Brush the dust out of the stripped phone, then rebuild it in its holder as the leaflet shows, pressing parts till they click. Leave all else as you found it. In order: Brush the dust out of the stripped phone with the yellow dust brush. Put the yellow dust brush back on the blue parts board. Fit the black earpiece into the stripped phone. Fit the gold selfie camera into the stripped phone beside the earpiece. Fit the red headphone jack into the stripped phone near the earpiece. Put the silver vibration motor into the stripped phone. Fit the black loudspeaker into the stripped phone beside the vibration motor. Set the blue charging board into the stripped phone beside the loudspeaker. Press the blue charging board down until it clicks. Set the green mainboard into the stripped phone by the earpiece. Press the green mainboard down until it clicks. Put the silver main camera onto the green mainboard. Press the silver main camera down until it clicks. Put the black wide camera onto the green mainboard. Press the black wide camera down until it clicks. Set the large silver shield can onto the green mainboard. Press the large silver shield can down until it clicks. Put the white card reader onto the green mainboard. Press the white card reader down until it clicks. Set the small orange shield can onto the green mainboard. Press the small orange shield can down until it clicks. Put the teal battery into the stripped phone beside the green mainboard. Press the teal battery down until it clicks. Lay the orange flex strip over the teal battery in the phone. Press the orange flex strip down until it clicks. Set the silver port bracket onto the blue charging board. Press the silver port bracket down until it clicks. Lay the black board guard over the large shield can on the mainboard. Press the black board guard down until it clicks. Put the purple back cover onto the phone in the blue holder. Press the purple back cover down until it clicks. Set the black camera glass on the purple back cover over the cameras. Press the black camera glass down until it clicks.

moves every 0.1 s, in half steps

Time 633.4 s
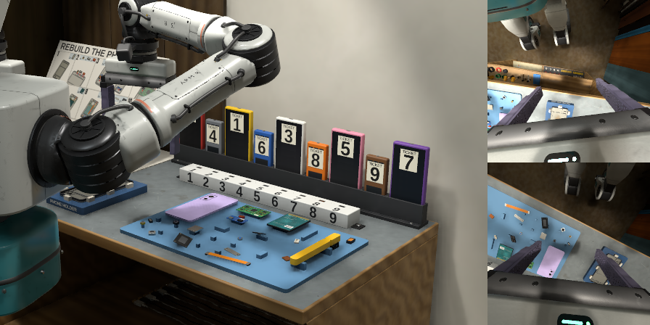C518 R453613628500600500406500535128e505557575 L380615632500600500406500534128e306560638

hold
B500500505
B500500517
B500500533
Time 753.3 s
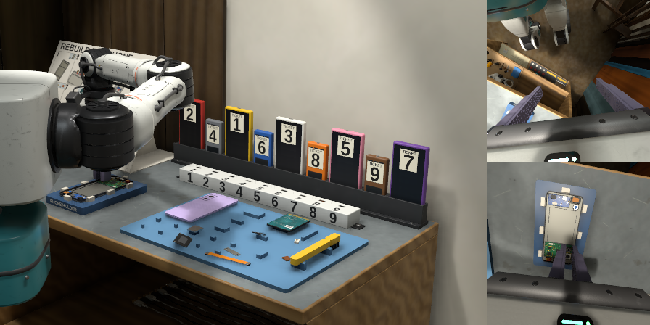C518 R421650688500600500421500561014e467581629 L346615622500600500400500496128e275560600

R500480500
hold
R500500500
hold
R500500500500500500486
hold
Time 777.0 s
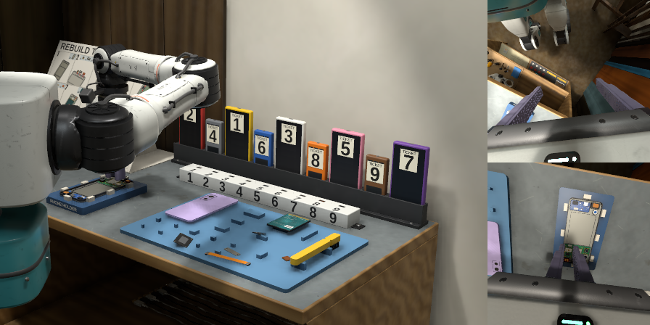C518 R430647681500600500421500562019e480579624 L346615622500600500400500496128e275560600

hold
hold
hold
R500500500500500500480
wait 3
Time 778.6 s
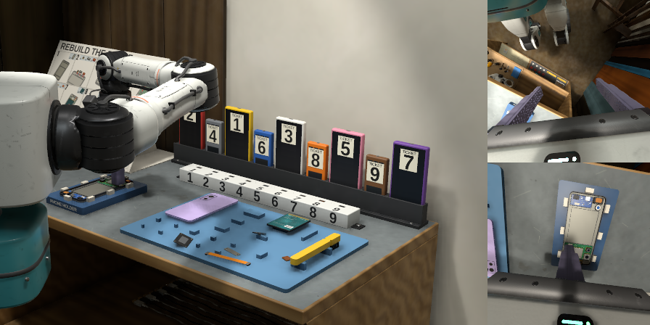C518 R431651682500600500421500562000e479581625 L346615622500600500400500496128e275560600

R500514500
R500518500
R500526500
R500528500
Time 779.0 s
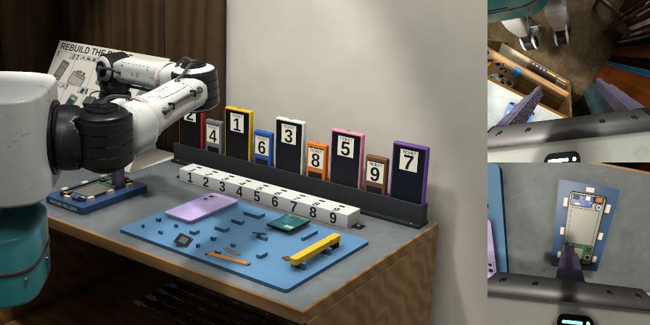C518 R431651682500600500421499562000e479581625 L346615621500600501400500496128e275560600

hold
R500522500
R500508500
R500502500
R500502500
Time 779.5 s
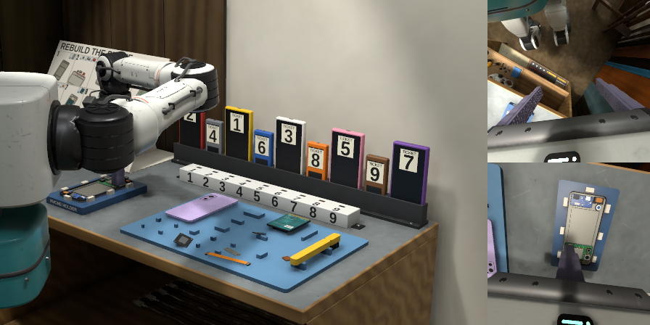C518 R431651682500600500421500562000e479581625 L346616622500600500400500496128e275560600

hold
R500502500
hold
R501492498500500500519
R506472494500504500500
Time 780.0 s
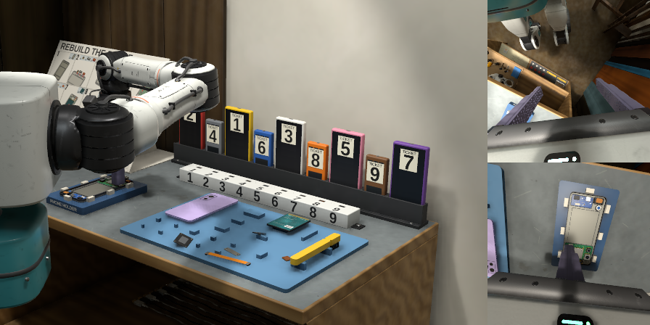C518 R432650682500600500421500562000e479581625 L346615622500600500400500496128e275560600

R523462479500514500500
R548472455500528500500e562478466
R567486436500540500500
R574494429500544500500
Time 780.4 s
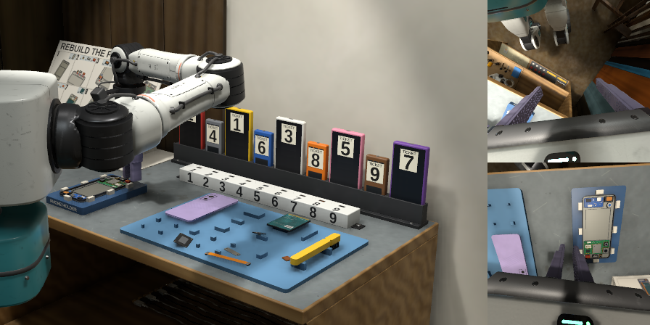C518 R443645671500600501438499579019e492577618 L346615622500600500400500496128e275560600

R578500426498546499500
R578500426497546501500
R576500425497546501500
R576500425497546501500
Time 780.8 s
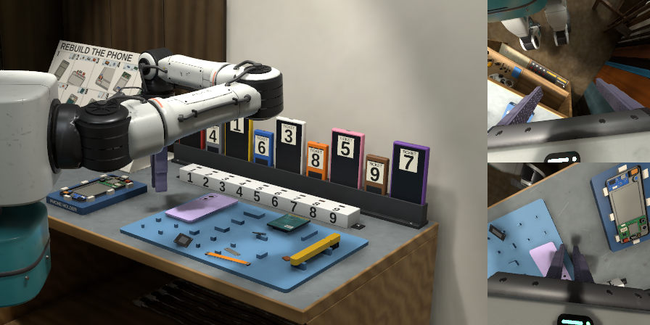C518 R458644657500600501465499594019e509578602 L346615622500600500400500496128e275560600

R578500426498546499500
R578500426500546500500
R578500426499546502500
R578500426497546501500
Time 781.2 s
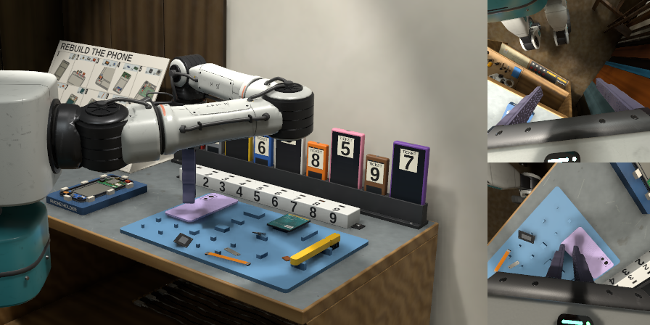C518 R477644638499600501504499600019e521581580 L346615622500600500400500496128e275560600

R577502428498546499500
R575502427498546499500
R575500427497546501500
R578500426497546501500
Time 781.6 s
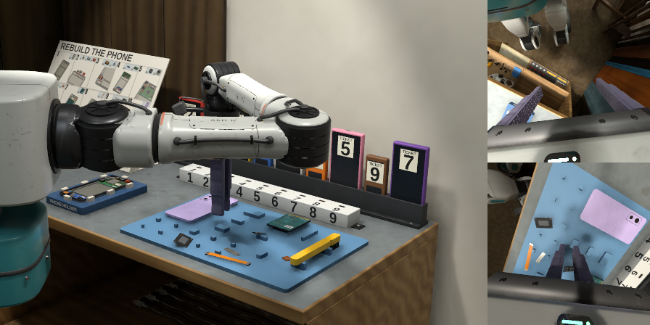C518 R494644622499600501539500592019e526586557 L346615622500600500400500496128e275560600

R578500426498544499500e495526400
R575500427498544499500e489528405
R575500427498546499500e483526408
R577502428498546499500
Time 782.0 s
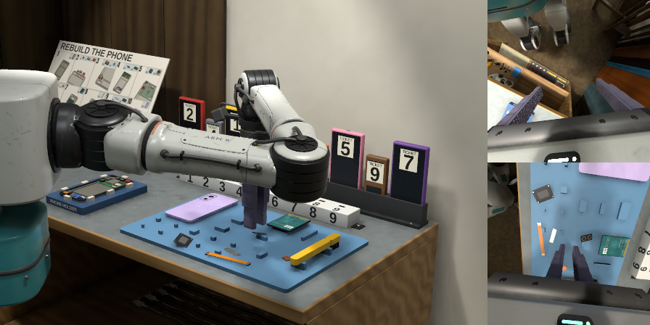C518 R511644606499600501568500573019e524591535 L346615622500600500400500496128e275560600

R572502432498542499500e476502426
R566500438498538499500e477480436
R552502452498530499500e481474448
R531506470498518499500
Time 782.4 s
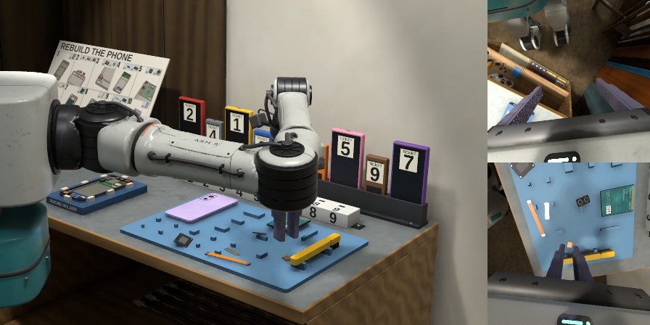C518 R523645594499600500584500554019e518589520 L346615622500600500400500496128e275560600

R516508486498510499500
hold
hold
R498500499
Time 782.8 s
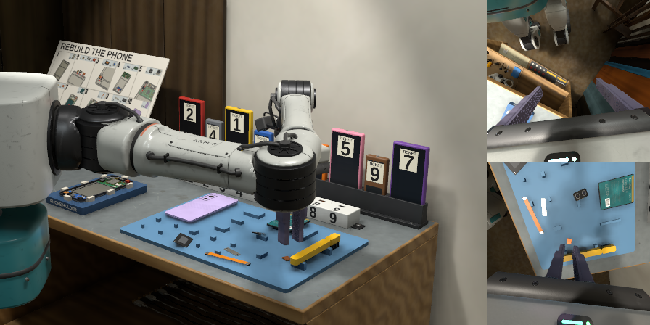C518 R525646592500600500586500551019e518589519 L346615622500600500400500496128e275560600

hold
R498512503
R494532513
R491540513
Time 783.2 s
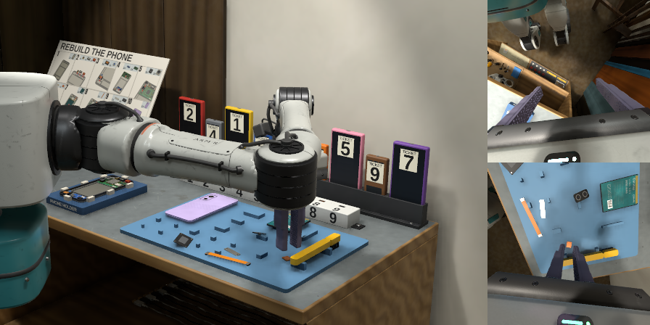C518 R524650594500600500586500551019e518589519 L346615622500600500400500496128e275560600

R496534507
R499524502
R500516500
R500510500
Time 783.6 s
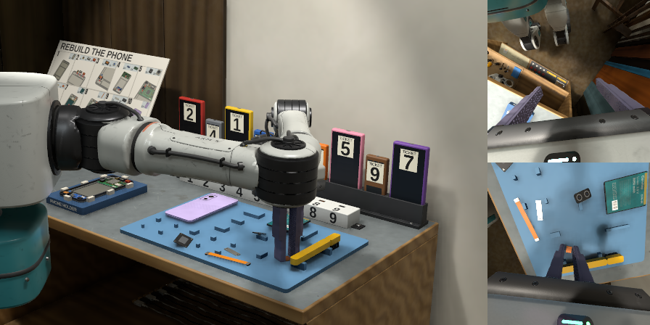C518 R523655594500600499586500551019e518588520 L346615622500600500400500496128e275560600

Re498510496
hold
hold
R501502498
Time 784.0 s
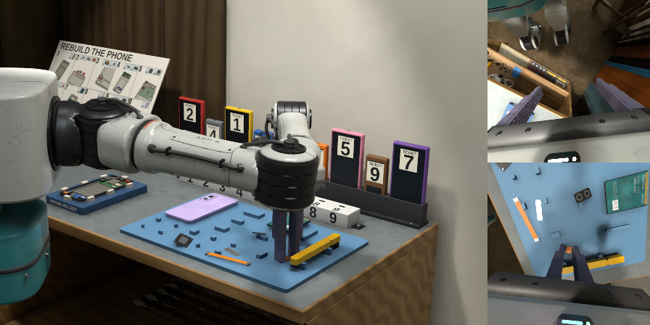C518 R524656594500600500586500551019e518589520 L346615622500600500400500496128e275559600

hold
hold
R500502500
hold
hold
R500502500500500500497
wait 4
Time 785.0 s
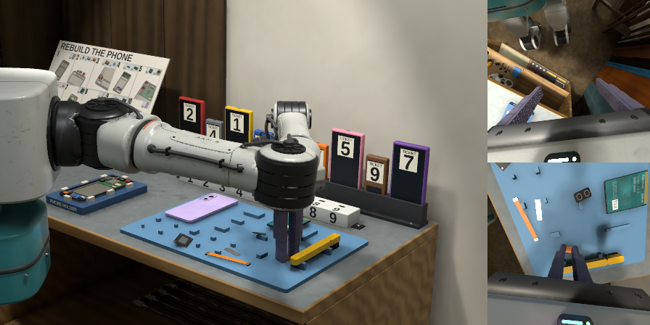C518 R524656594500600500586500551016e518589519 L346615622500600500400500496128e275559600

R500502500500500500497
hold
R500502500500500500497
hold
